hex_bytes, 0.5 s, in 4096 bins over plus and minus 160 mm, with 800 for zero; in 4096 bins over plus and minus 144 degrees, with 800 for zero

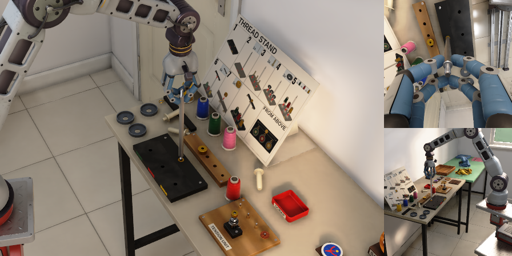R -5 1108 1382, 0 100 1, -95 1 -30, 7, tips 18 -11 145, 18 11 145, -18 5 143, -18 -5 143. Camera 1363, 2 66 75, 100 -3 0

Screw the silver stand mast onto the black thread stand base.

7F97FB816800800800FFF800800800800800800800800800800800800
